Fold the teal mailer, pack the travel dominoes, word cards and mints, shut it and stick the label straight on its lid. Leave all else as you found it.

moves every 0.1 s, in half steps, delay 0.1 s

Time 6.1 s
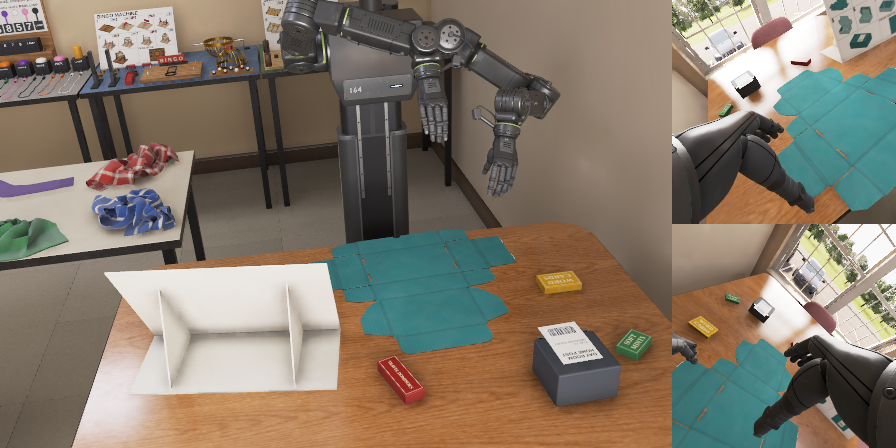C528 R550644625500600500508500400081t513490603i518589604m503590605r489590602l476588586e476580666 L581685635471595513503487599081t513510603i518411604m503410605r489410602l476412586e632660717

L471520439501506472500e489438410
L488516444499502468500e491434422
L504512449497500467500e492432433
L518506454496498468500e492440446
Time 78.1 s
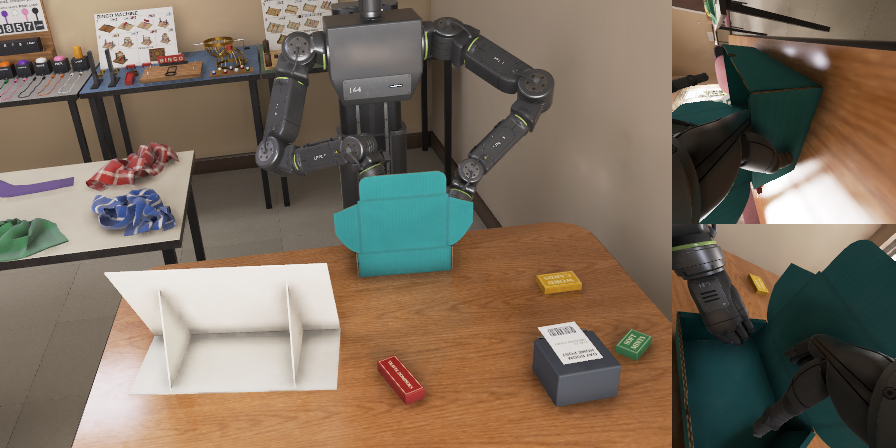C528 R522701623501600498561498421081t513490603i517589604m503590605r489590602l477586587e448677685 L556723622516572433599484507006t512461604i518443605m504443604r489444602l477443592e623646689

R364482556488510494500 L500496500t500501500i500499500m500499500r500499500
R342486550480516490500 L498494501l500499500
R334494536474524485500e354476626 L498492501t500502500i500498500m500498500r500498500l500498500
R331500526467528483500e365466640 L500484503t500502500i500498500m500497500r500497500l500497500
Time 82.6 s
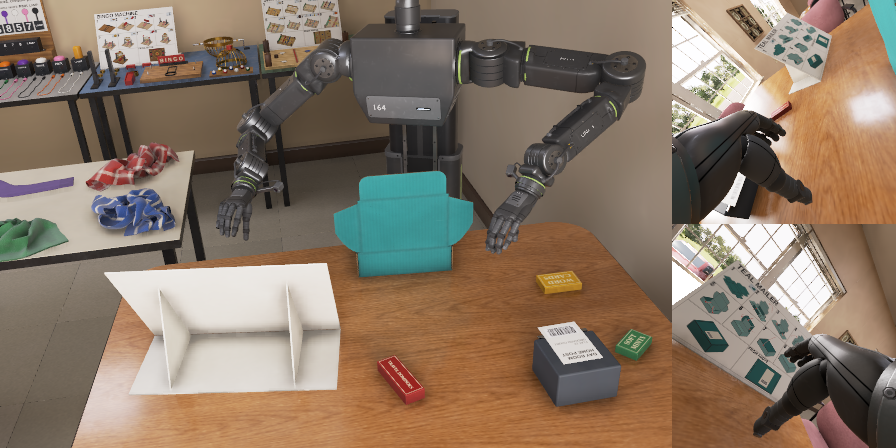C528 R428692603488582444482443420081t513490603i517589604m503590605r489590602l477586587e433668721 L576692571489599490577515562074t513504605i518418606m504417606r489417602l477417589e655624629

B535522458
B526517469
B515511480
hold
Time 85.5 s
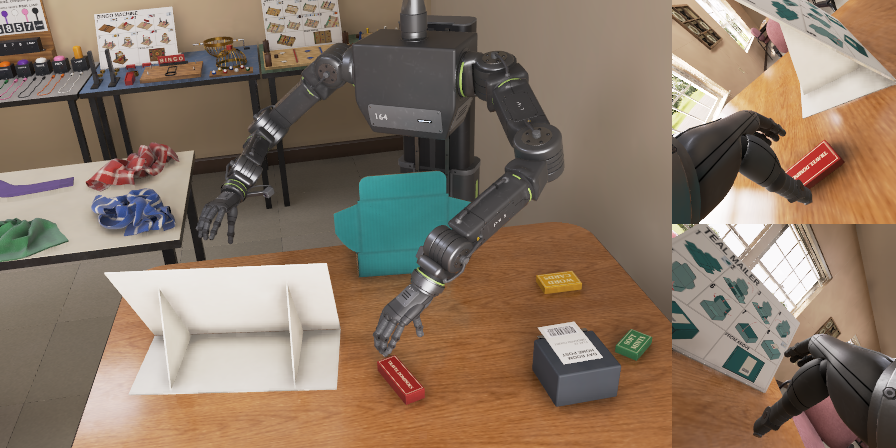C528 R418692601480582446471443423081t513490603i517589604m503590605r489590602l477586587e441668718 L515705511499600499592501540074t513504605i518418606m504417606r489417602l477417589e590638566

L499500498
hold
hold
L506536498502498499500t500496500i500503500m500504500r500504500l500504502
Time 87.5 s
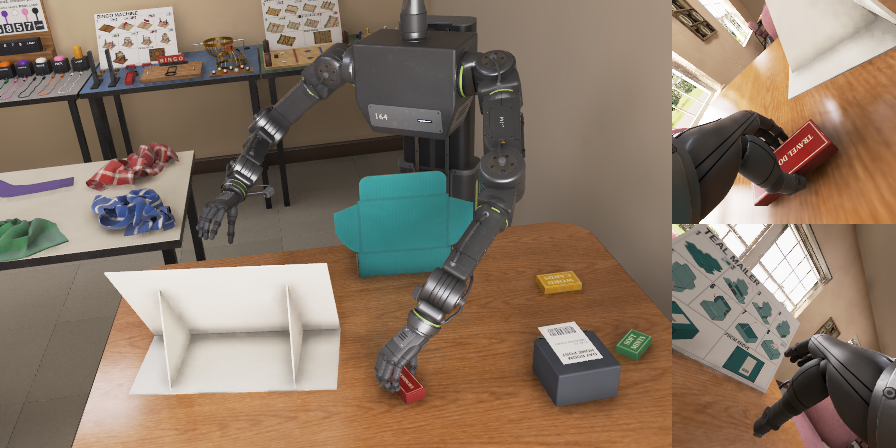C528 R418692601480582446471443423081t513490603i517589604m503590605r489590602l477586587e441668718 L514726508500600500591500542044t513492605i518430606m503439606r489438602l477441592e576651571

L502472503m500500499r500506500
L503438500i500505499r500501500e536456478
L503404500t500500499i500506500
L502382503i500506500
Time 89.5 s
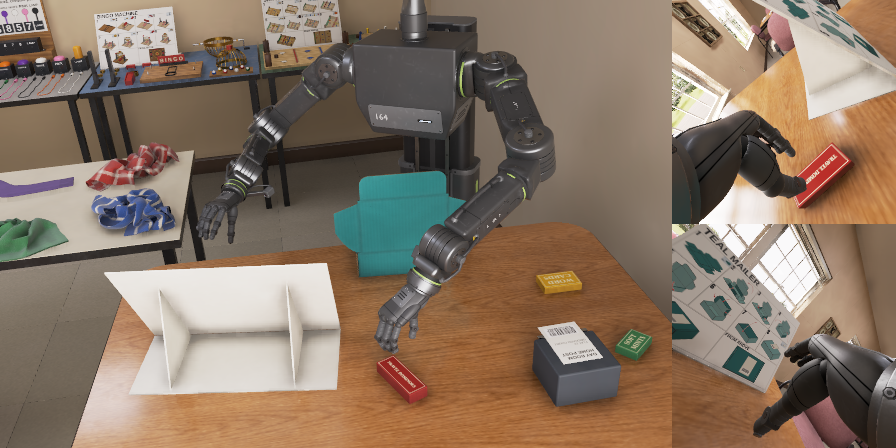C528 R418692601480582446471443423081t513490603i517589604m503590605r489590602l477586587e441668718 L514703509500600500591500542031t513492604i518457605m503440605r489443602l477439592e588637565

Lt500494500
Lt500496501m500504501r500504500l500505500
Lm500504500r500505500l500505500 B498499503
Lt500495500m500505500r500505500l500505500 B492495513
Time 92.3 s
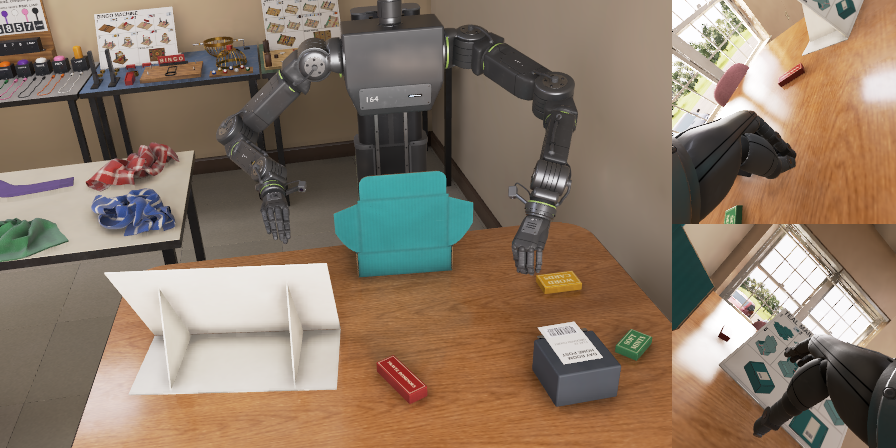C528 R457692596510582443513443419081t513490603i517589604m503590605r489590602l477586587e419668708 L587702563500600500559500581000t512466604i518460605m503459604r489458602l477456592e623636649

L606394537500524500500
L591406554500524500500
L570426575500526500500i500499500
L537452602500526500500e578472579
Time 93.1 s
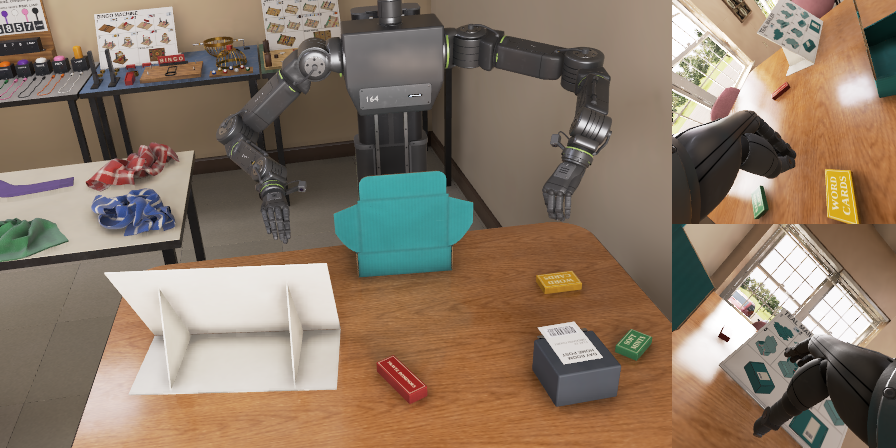C528 R457692596510582443513443419081t513490603i517589604m503590605r489590602l477586587e419668708 L607681585500600498577501564000t511467604i518460605m503459604r489458602l477456592e646627669

L464518673503526500500i501499500
L462518672504526502500
L460518669504526502500
L452518655502526503500i500499500
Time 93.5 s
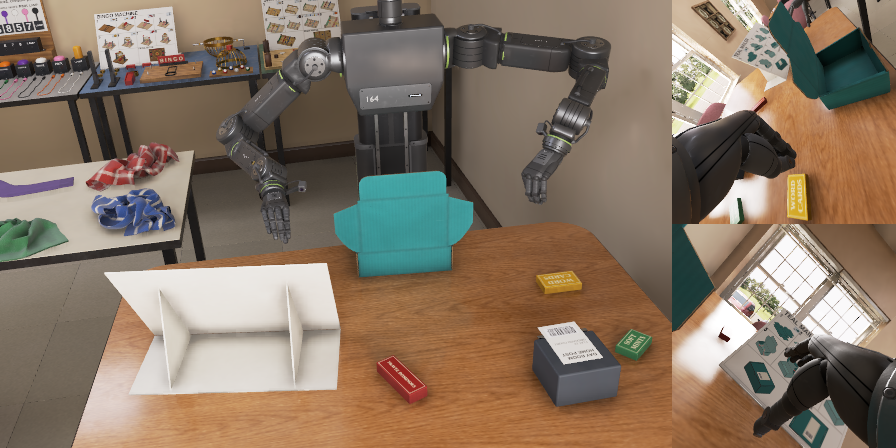C528 R457692596510582443513443419081t513490603i517589604m503590605r489590602l477586587e419668708 L602684611501600498584500554000t511466604i518460605m503459604r489458602l477456592e655626687

L440522636501526502500
L419526605501526502500
L398532570503524500500
L374536533503524500500e475530418
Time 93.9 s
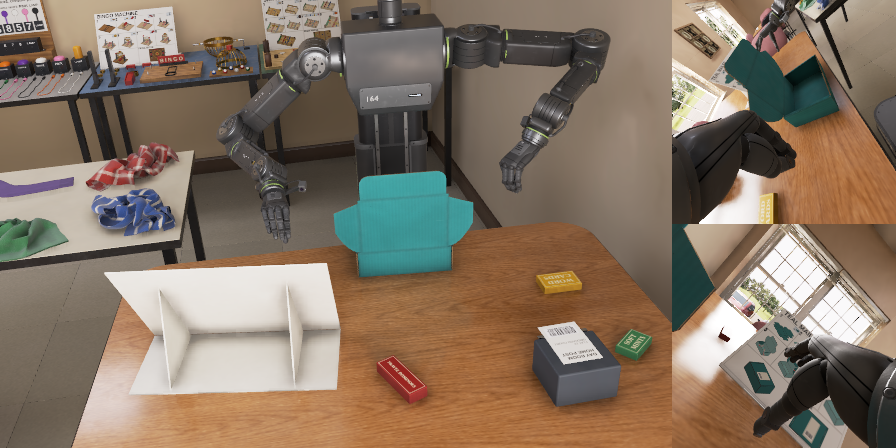C528 R457692596510582443513443419081t513490603i517589604m503590605r489590602l477586587e419668708 L594687633501600498591500542000t511466604i518460605m503459604r489458602l477456592e659625698

L358540502503524500500e458536379
L345542482501526502500
L338542472500524500500t500497498
L336542469498524501500
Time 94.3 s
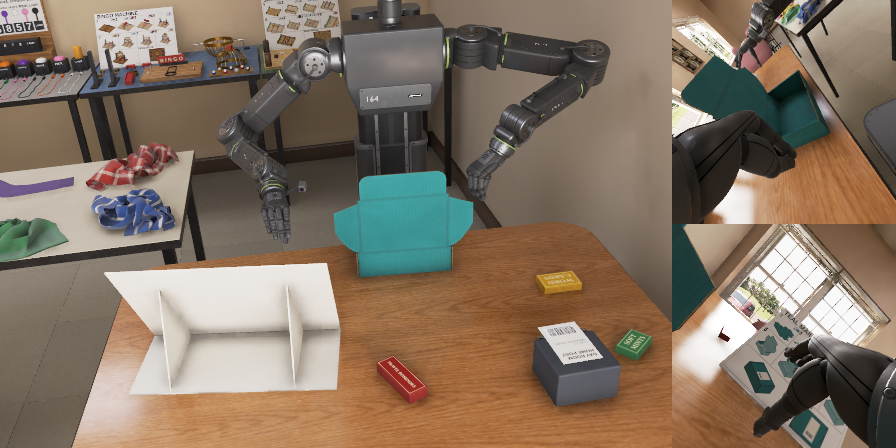C528 R457692596509582443513443419081t513490603i517589604m503590605r489590602l477586587e419668708 L574693635501600500596499529000t511466604i518460605m503459604r489458602l477456592e653630683

L339542469498524501500
L357536473498522501500
L380530478498518501500
L422518487t501496499
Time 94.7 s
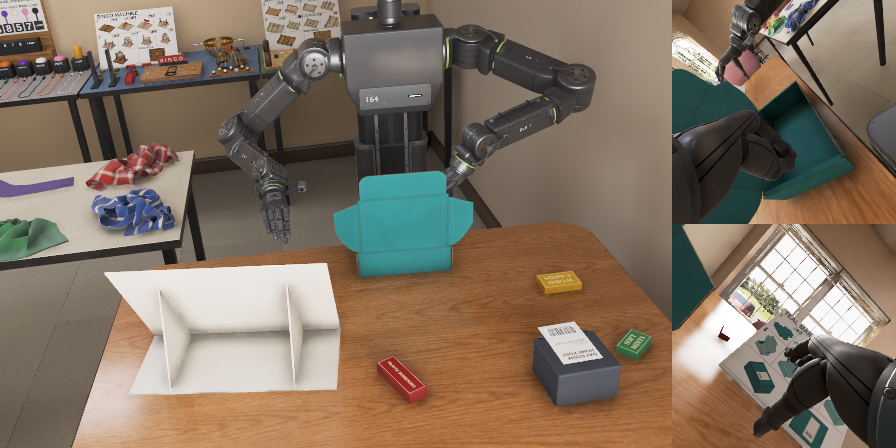C528 R457692596509582443513443419081t513490603i517589604m503590605r489590602l477586587e419668708 L549700631501600500599499516000t511467603i518460605m503459604r489458602l477456592e637638662

L458510494
hold
hold
hold
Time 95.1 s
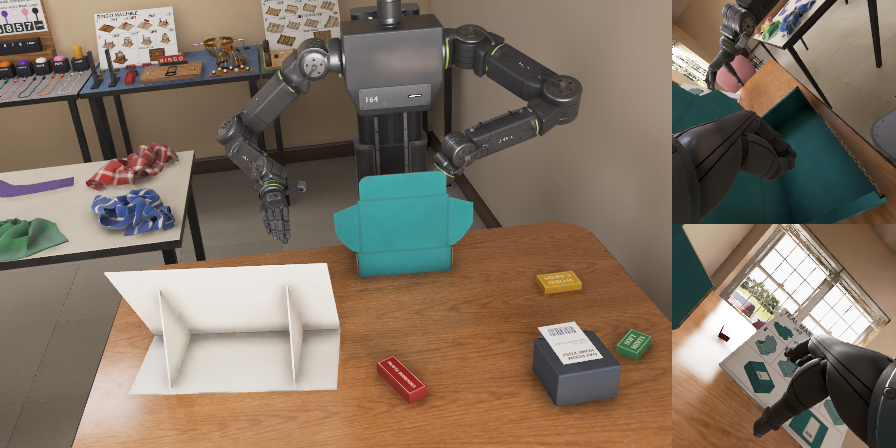C528 R457692596510582443513443419081t513490603i517589604m503590605r489590602l477586587e419668708 L539703629501600500599499512000t512467603i518460605m503459604r489458602l477456592e629642655

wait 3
L503500500
hold
L503500500
hold
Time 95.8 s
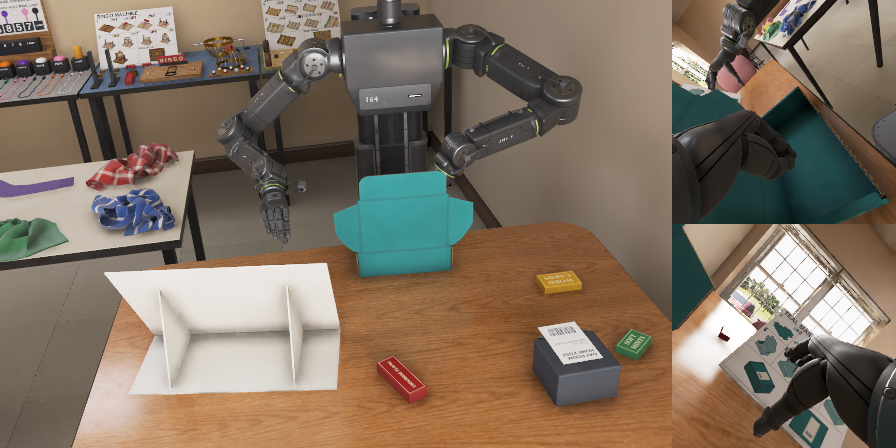C528 R457692596510582443513443419081t513490603i517589604m503590605r489590602l477586587e419668708 L539703629500600500599500512000t512467604i518460605m503459604r489458602l477456592e629642655

hold
L554496512498482504500t500501500i501495501m500497501r500496501l499497501e546486538
L606490520496462505500t500516503i503480504m499486503r499484503l497485502
L650486529496446508500t500533502i502463503m500465503r499467501l498469500
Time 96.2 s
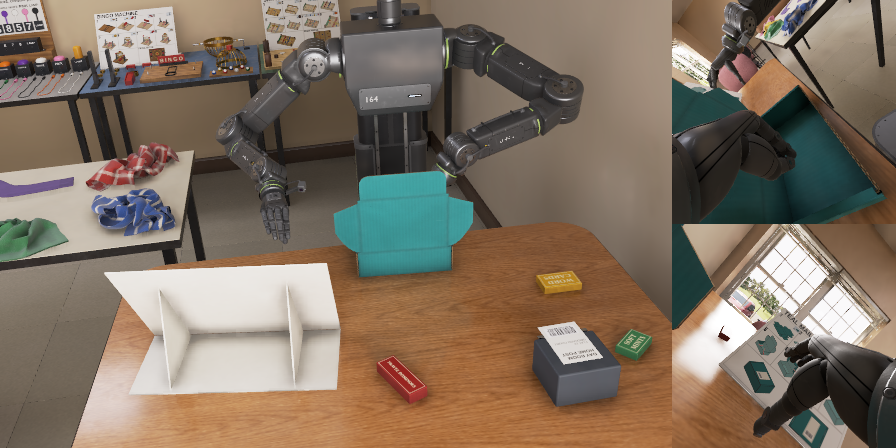C528 R457692596510582443513443419081t513490603i517589604m503590605r489590602l477586587e419668708 L542703629500600499599500516000t511467604i518458605m503457605r489456603l476454592e630642656

L665484533494440509500t500536500i501461500m500465500r500466499l500470498
L667484528494438509500i499475497r501478498l502478495
L666482520495438506500t501511498i498487497m501487497r501488498l502489496
L661478501495438506500i498496498l501493497
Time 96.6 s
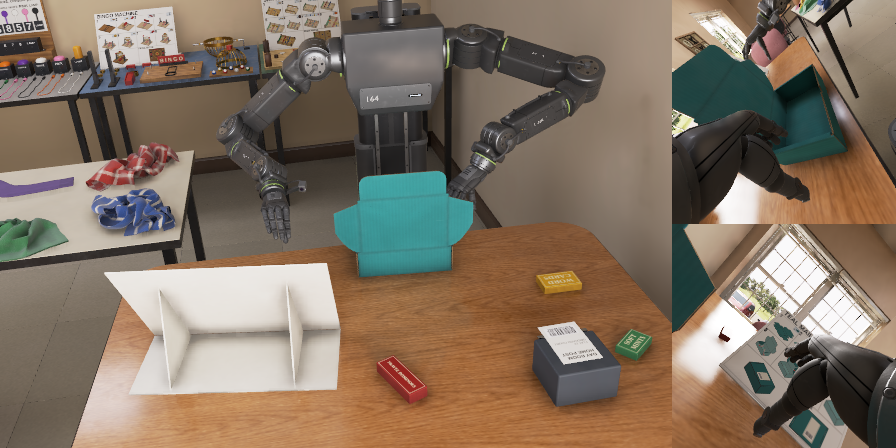C528 R457692596510582443513443419081t513490603i517589604m503590605r489590602l477586587e419668708 L567700633495600495588506546070t511503605i520419607m503421606r489421603l476422591e649637677

L658474483495438506500r500497499
L653468459496438508500
L646464441496440508500i499500500
L625466440496446505500
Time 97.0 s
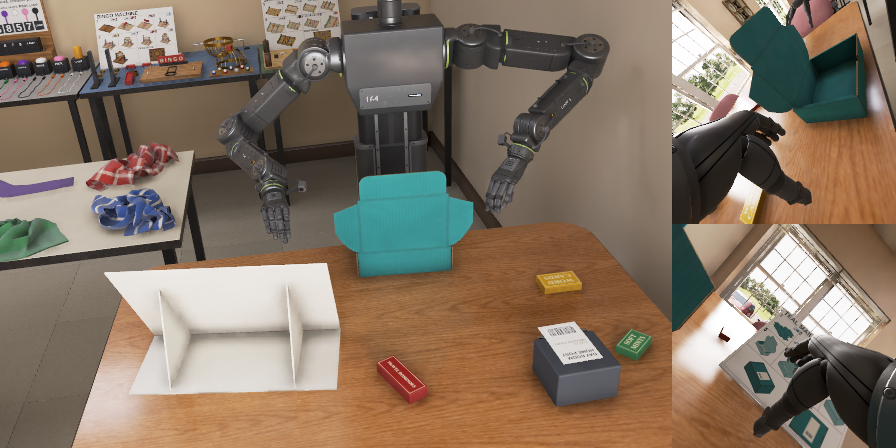C528 R457692596510582443513443419081t513490603i517589604m503590605r489590602l477586587e419668708 L592696629493599491568511573075t512504604i518417605m504417605r489417602l476417588e658629698

L600470447496456505500
L565480466497472502500
L534488482
hold
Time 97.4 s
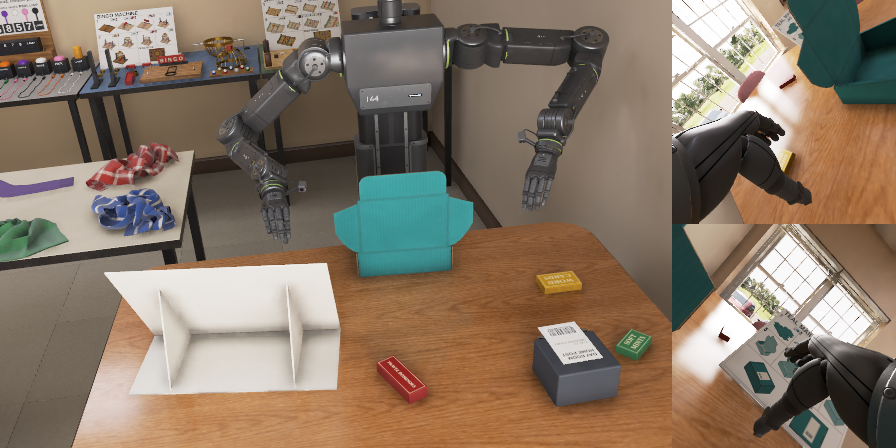C528 R457692596510582443513443419081t513490603i517589604m503590605r489590602l477586587e419668708 L607692621493599488549514586075t512504604i517417605m504417605r489417602l476417588e660625704

hold
hold
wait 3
L497500502
hold
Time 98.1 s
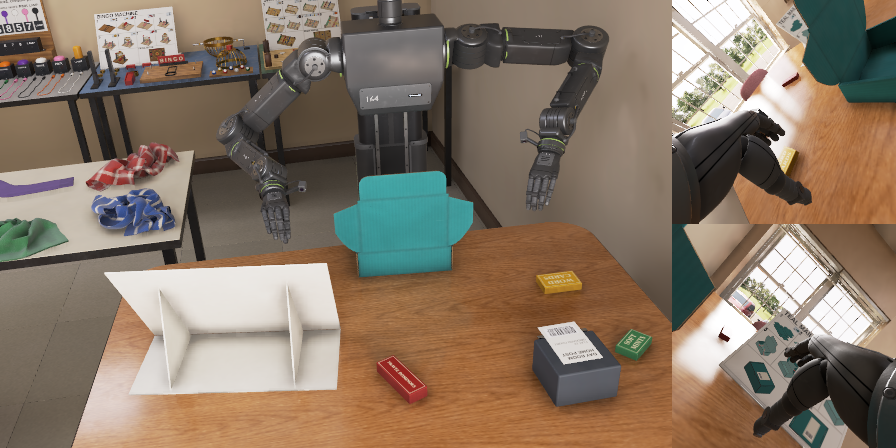C528 R457692596510582443513443419081t513490603i517589604m503590605r489590602l477586587e419668708 L608692620493599488548514586075t512504604i517417605m504417605r489417602l476417588e660625704

hold
hold
B501500499
B505503492
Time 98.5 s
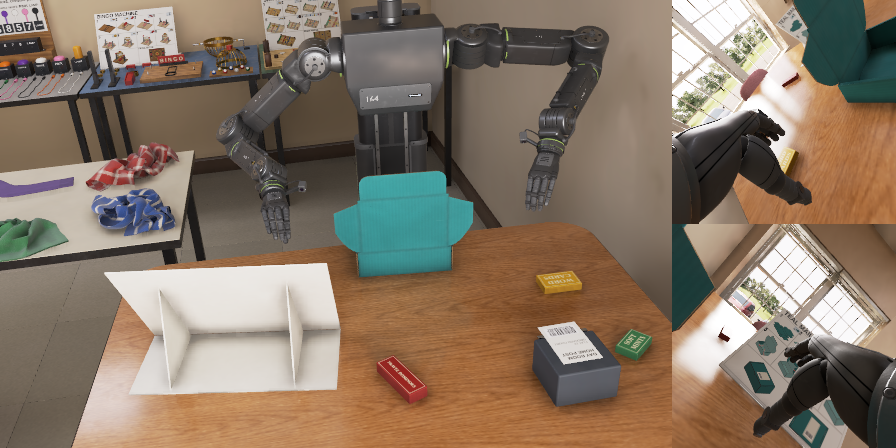C528 R457692596509582443513443419081t513490603i517589604m503590605r489590602l477586587e419668708 L607692620493599488548514586075t512504604i517417605m504417605r489417602l476417588e660625704

L498498501 B512508480
B522514464
B531519450
B539522438
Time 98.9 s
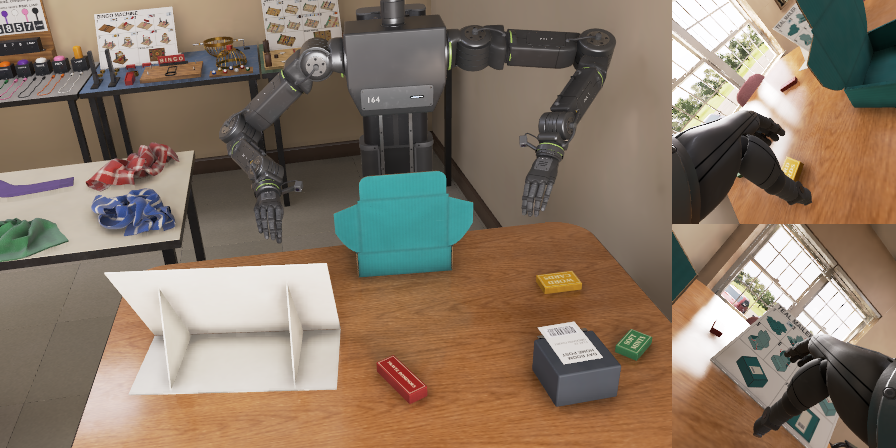C528 R452692596506582443507442419081t513490603i517589604m503590605r489590602l477586587e421668709 L603691610492599488554515583075t512504604i517417605m504417605r489417602l476417588e661625692

L502502496 B544525430
B547526425
B547527423
B546526425
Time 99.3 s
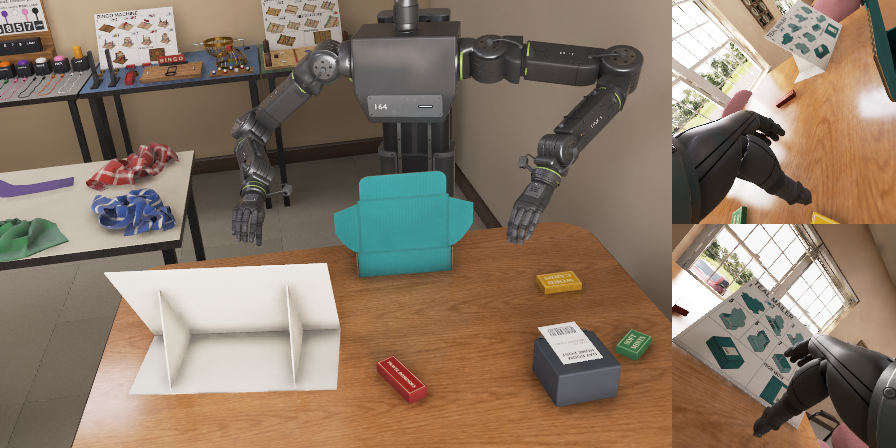C528 R437692595494582443491443419081t513490603i517589604m503590605r489590602l477586587e428668713 L588692578490599490570514570075t512504604i517417605m504417605r489417602l476417588e661625651

B543525431
B538522440
B530518451
B521513465
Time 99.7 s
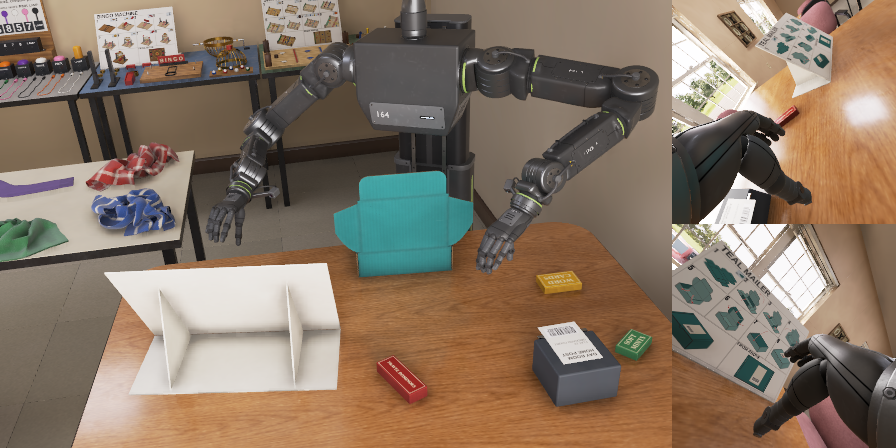C528 R423692598483582445476443422081t513490603i517589604m503590605r489590602l477586587e437668716 L568692553488599492582514556075t512504604i517417605m504417605r489417602l476417588e653625609

B512507480
hold
hold
hold
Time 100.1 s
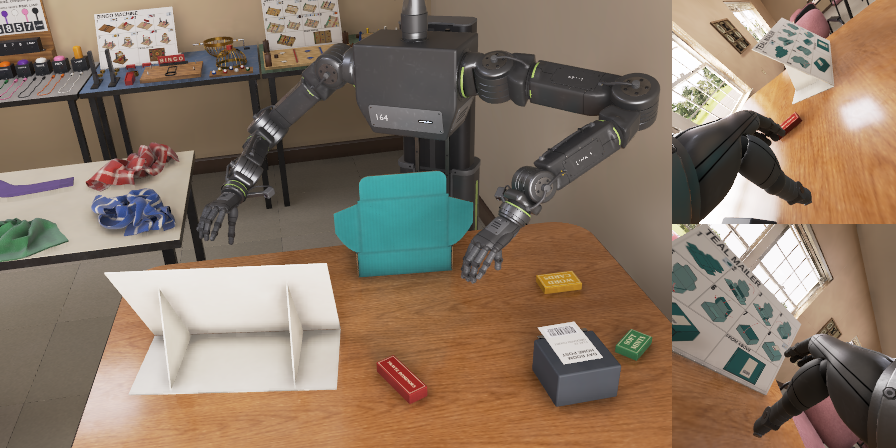C528 R419692600481582446472443423081t513490603i517589604m503590605r489590602l477586587e440668717 L562692548488599493584514552075t512504604i517417605m504417605r489417602l476417588e648624595

hold
hold
hold
hold
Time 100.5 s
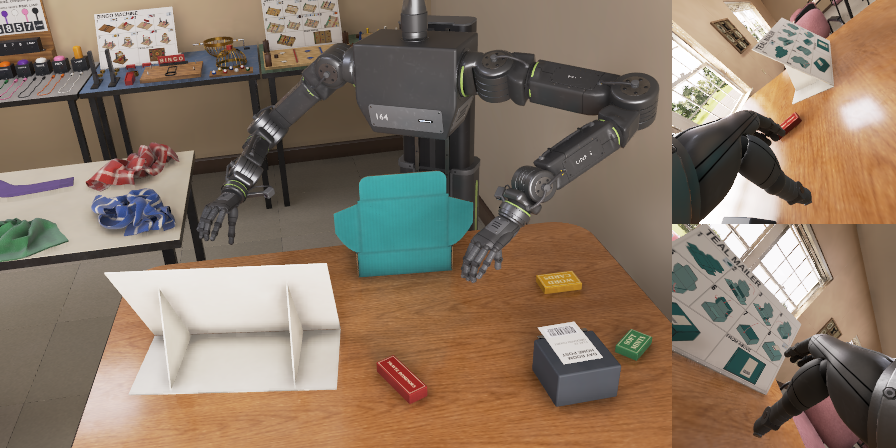C528 R419692600481582446472443423081t513490603i517589604m503590605r489590602l477586587e440668716 L562692548488599493584514552075t512504604i517417605m504417605r489417602l476417588e648625595

hold
L460510470500502497500
L420522438504502495500
L384532410504504492500
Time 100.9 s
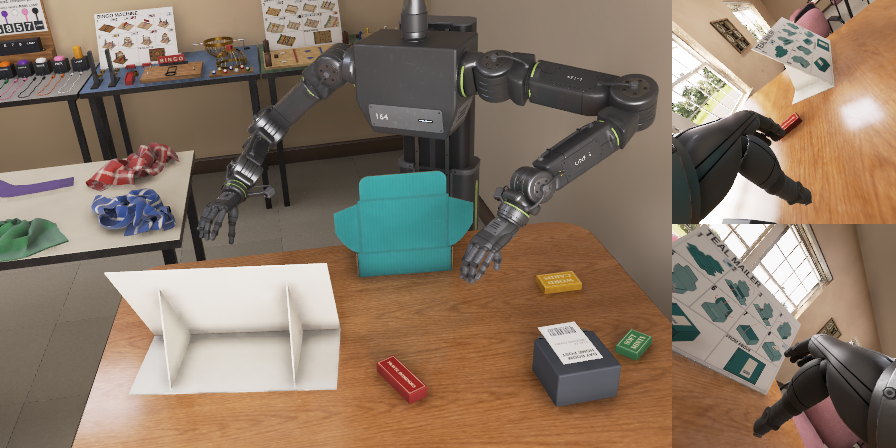C528 R419692600481582446472442423081t513490603i517589604m503590605r489590602l477586587e440668716 L559693546488599493585514551075t512505604i517417605m504417605r489417602l476417588e648625594

L370536398506502491500
L367536398506502491500
L367534398504502492500e342544411
L368534399503504490500
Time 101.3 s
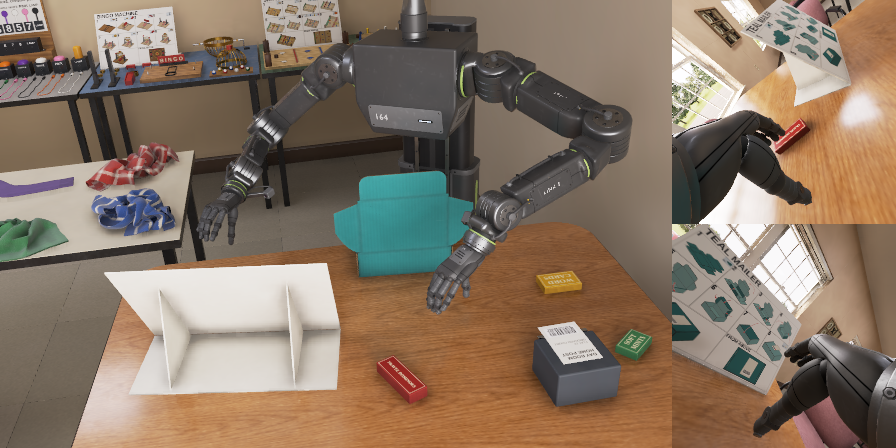C528 R419692600481582446472443423081t513490603i517589604m503590605r489590602l477586587e440668716 L540699530493600497586507550075t512505604i517417605m504417605r489417602l476417588e629635578

L368534399503504490500
L375534404503502490500
L387530415502502493500
L422520444
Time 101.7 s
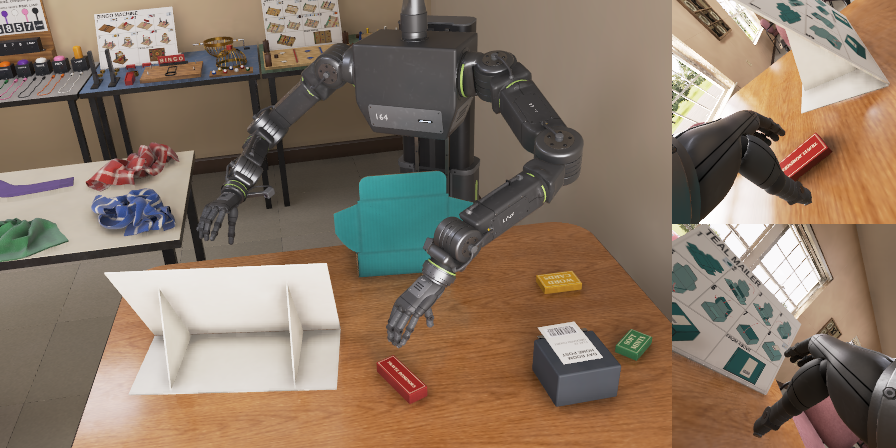C528 R419692600481582446472443423081t513490603i517589604m503590605r489590602l477586587e440668717 L520704515498600500587501549075t512505604i517417605m504417605r489417602l476417588e602641568

L457510470
hold
hold
hold
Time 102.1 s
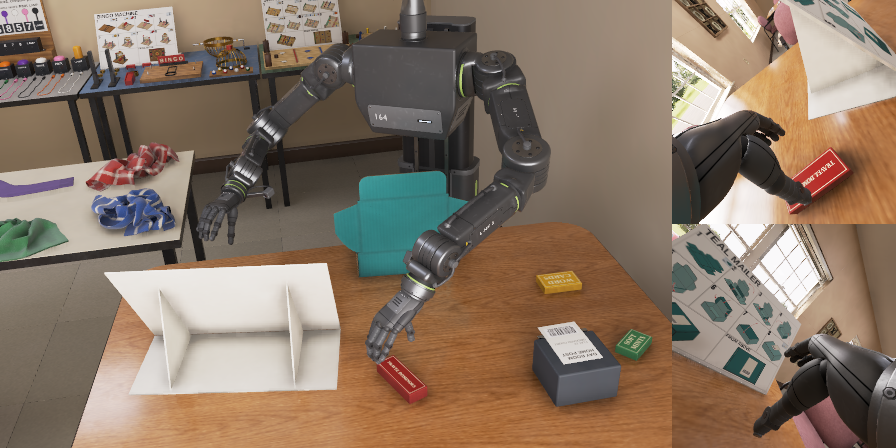C528 R419692600481582446472443423081t513490603i517589604m503590605r489590602l477586587e440668717 L512706509499600501588500548075t512505604i517417605m504417605r489417602l476417588e586643567

hold
L510536500499498498500t500494500i500505500m500506500r500505500l501504502
L517570499499496498500
L520596500i500504500m500506500r500505500l500504502
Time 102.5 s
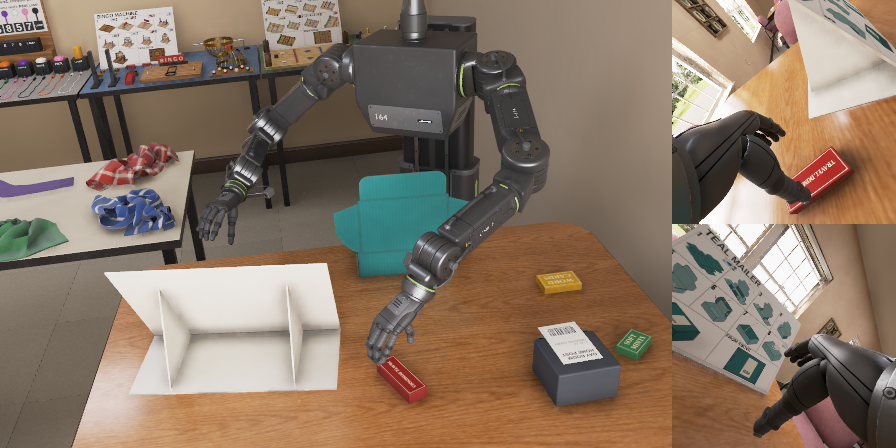C528 R419692600481582446472443423081t513490603i517589604m503590605r489590602l477586587e440668717 L512709509500600500587500549069t513502605i517420605m504420605r489419602l477418589e586644567

L516598498t500495500i500504500m500505500r500505500l500504502
L510580500497498500500t500495500i500505500m500505500r500505500l500504502
L504556502t500495500m500505500r500505500l500504501
L502530503t500495500i501504500m500505500r500505500l500505501
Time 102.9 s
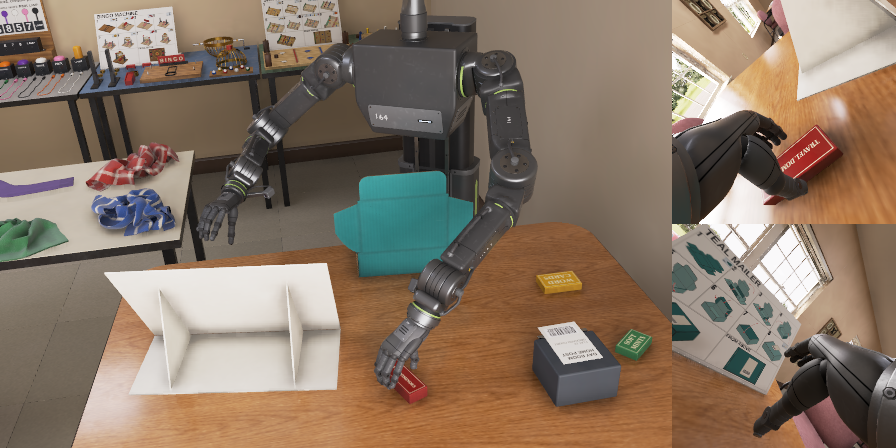C528 R419692600481582446472443423081t513490603i517589604m503590605r489590602l477586587e440668717 L514723508500600500587500550057t513495604i517425605m504426605r489426602l477424591e581651571

Lt500495500i501505500m500505500r500505500l500504500
Lt500495500i500505500m500505500r500505500l499502499
L501500502t500496500i500505500m500505500r500505500l499499499
Lt500501500i500505500m500505500r500505500
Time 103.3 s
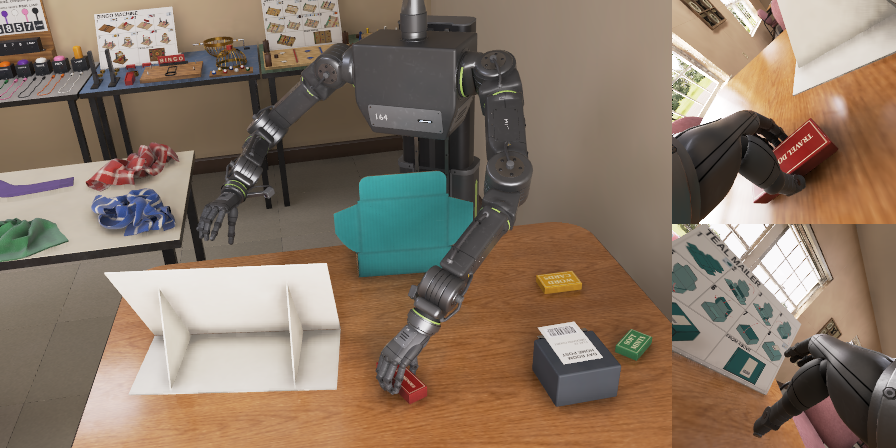C528 R419692600481582446472443423081t513490603i517589604m503590605r489590602l477586587e440668717 L514726508500600499587500550046t513490604i518431605m504432605r489432602l477431593e579654572

Li500505500m500505500r500505500l500502499
Li500505500m500505500r500505500
Li500505500m500504500r500505500l500504500
Li500505500m500499500r500505500l500505500
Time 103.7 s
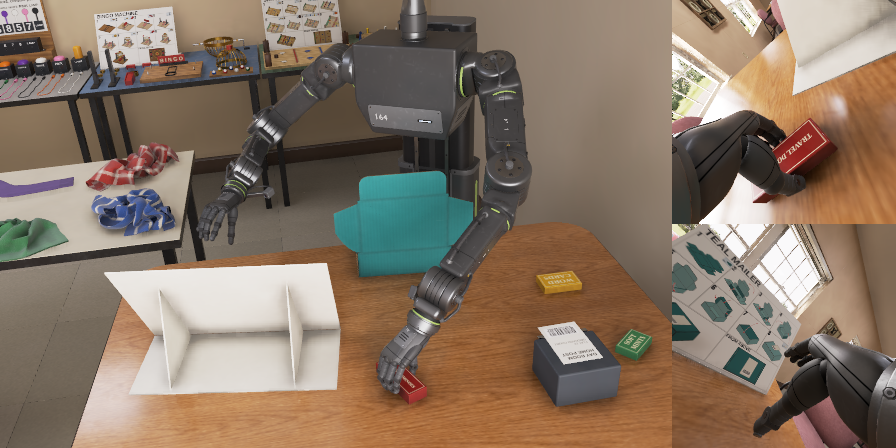C528 R419692600481582446472443423081t513490603i517589604m503590605r489590602l477586587e440668717 L514726508500600499587500550042t513492604i518437605m504438605r489438602l477432592e579654572

Li500505500r500505500l500505500
Li500506500r500500499l500504500
Lt500491500i500503499m500502500r500501500l500506500
Lt501476497i500509498m500507499r500502499
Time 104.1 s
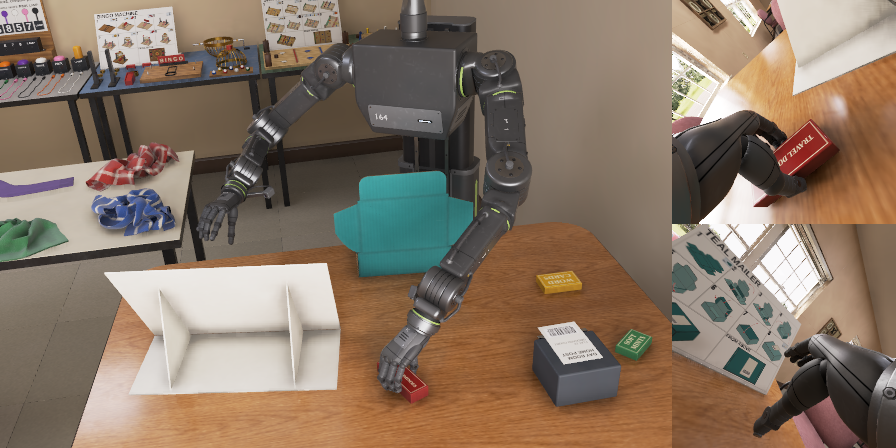C528 R419692600481582446472443423081t513490603i517589604m503590605r489590602l477586587e440668717 L514726508500600499587500550042t513494604i518441606m504437605r489441602l477438592e579654572

Lt503464491i499515495m500510498r500503499l500504500
Lt503463489i499519494m500509497r501505499
Lt503463488i499522493m500510497l500502500
Lm500511497l500502500
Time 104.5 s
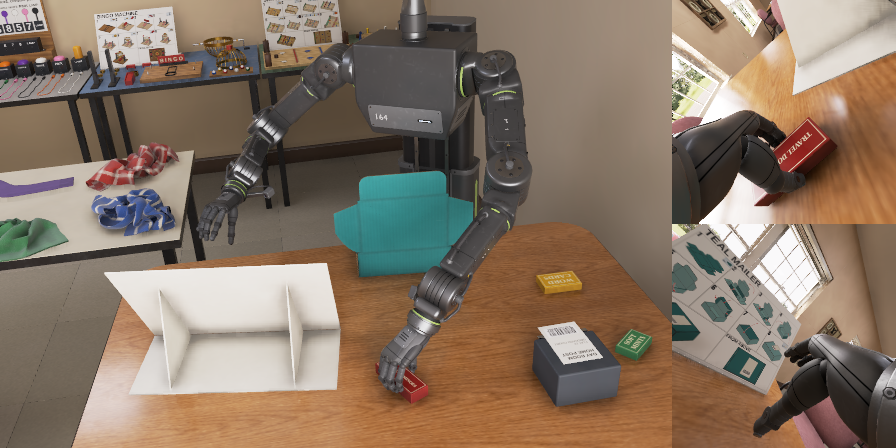C528 R419692600481582446472443423081t513490603i517589604m503590605r489590602l477586587e440668717 L514726508500600499587500550036t514489605i517440606m504440605r489441602l477441592e579654572

Lt501464488r500505499
Li500523492l501503500
hold
L504496502
hold
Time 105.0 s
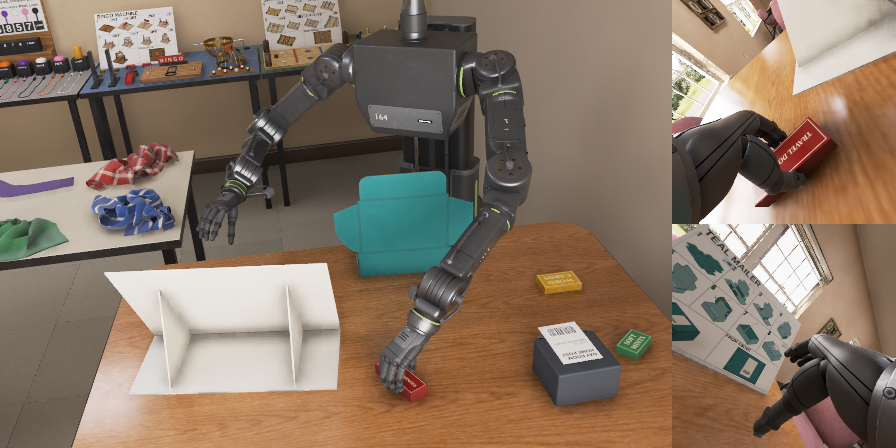C528 R419692600481582446472443423081t513490603i517589604m503590605r489590602l477586587e440668717 L514726508500600499587500550036t514489604i519441606m503441605r489441602l477442592e579654572

hold
hold
L502468503t500463488i498522493m500509497r501505499
L501438504e535462481
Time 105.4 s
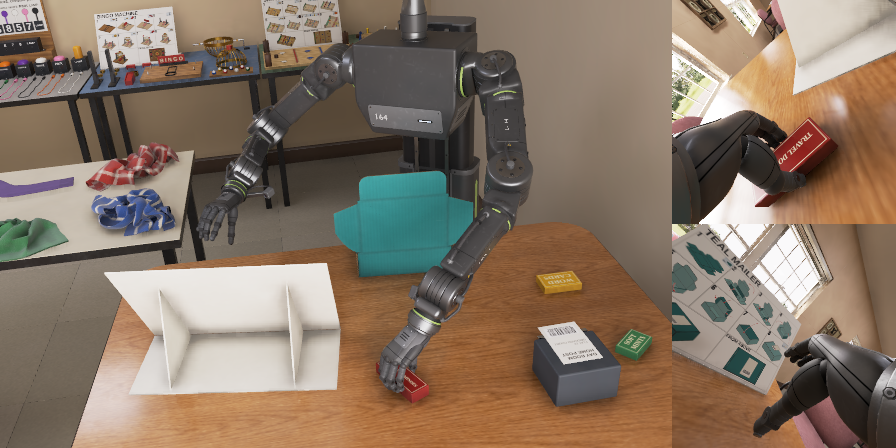C528 R419692600481582446472443423081t513490603i517589604m503590605r489590602l477586587e440668717 L515726508500600499587500550036t514489604i519441606m503441605r489441602l477442592e579654572

L501410504e546448475
L502402506e545444476
L502398506e541446481
L501404504t499463488e531452484
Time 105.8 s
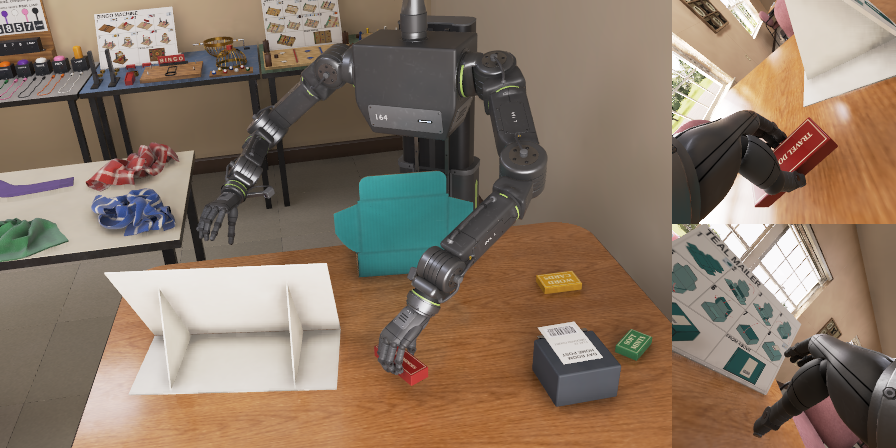C528 R419692600481582446472443423081t513490603i517589604m503590605r489590602l477586587e440668717 L514714509500600499587500550036t514489605i518441606m503441605r490442602l477442592e585647569

L502428503
hold
hold
hold
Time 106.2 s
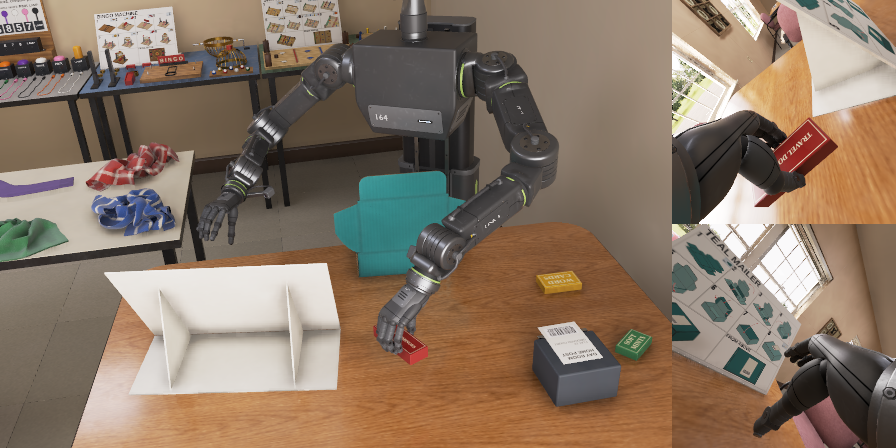C528 R419692600481582446472443423081t513490603i517589604m503590605r489590602l477586587e440668717 L514703509500600499587500550036t514489604i518441606m503441605r490441602l477442592e590641566

L501496502
hold
B498499503
B491494514
Lt498463488l501503499 B482488529
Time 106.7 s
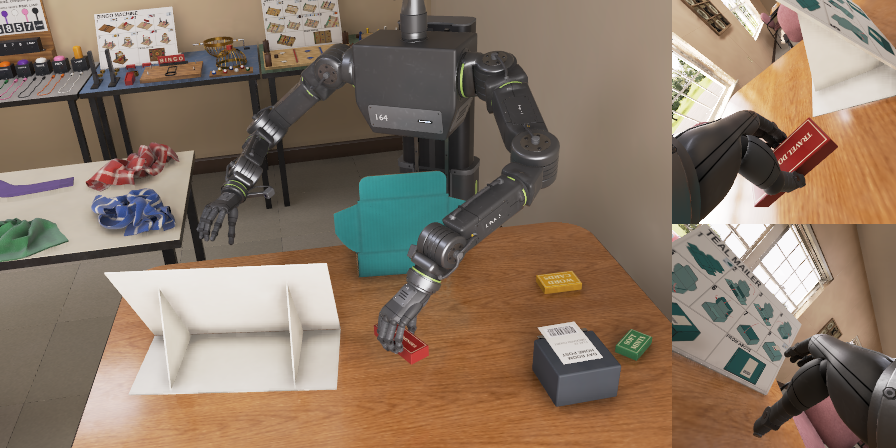C528 R419692600481582446472443423081t513490603i517589604m503590605r489590602l477586587e440668717 L515703509500600499586500551036t514489604i518441606m503441605r490441602l477442592e590641567

B473481544
B465476557
Ll501502500 B459471567
B456468573
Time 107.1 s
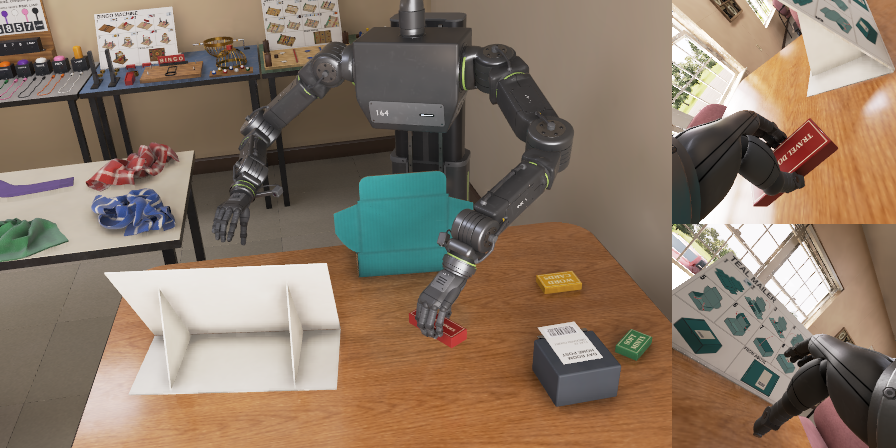C528 R430692597488582444483443420081t513490603i517589604m503590605r489590602l477586587e435668717 L537703520500600499579500562036t512490604i518441606m503441605r490441602l477442592e602640584

B455466576
B455466575
B457469571
B462473563
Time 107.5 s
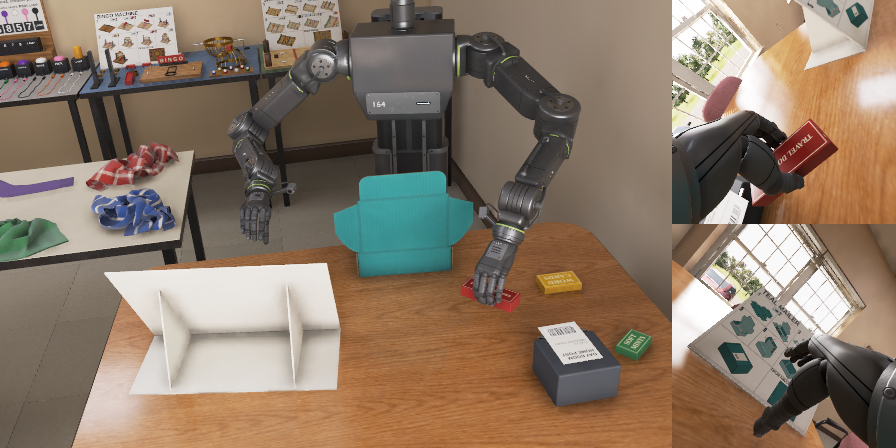C528 R445692597500582443500443418081t513490603i517589604m503590605r489590602l477586587e426668714 L567703544500600499564500577036t512490604i518441606m503441605r490441602l477441592e616641620

B468478552
B476483539
B486490523
hold
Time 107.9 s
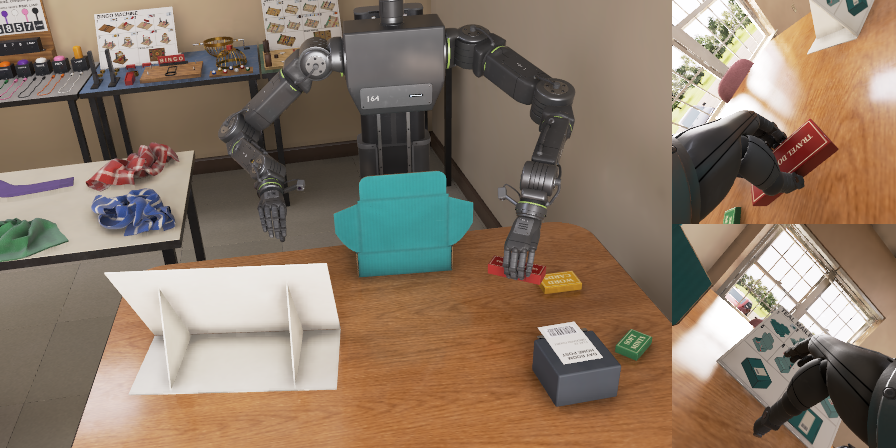C528 R456692598508582443511442419081t513490603i517589604m503590605r489590602l477586587e420668711 L583703563501600499553500585036t512490604i518441606m503441605r490441602l477441592e622641647

hold
Lt501462488i499521493m501509497l500502500
hold
hold
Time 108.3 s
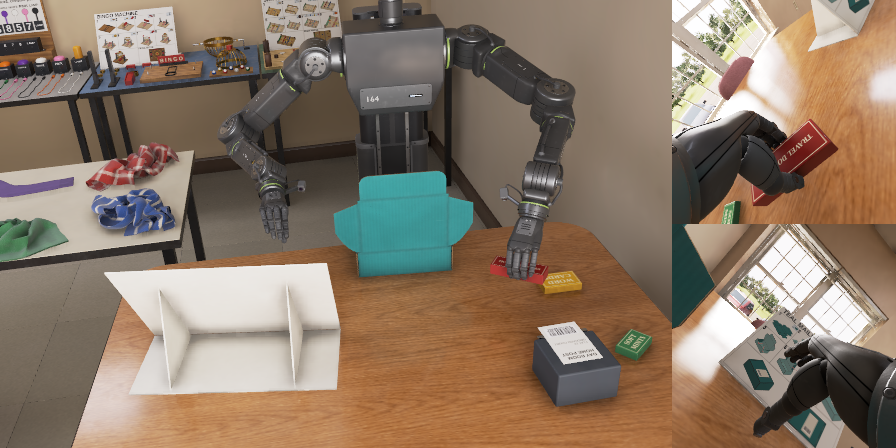C528 R456692597509582443512443419081t513490603i517589604m503590605r489590602l477586587e419668710 L584703563500600500552500585036t512490604i518441606m504441605r490441602l477441592e623641650

hold
hold
hold
hold
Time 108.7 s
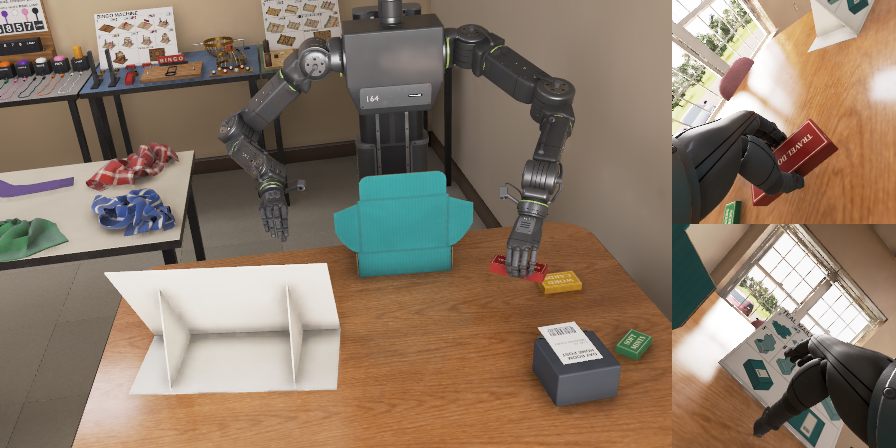C528 R456692598509582443512443419081t513490603i517589604m503590605r489590602l477586587e419668711 L583703563501600499552500585036t512490604i518441606m504441605r490441602l477441592e623641650

hold
hold
L525492549500510500500
L547486595500520500500
L569482636500530500500
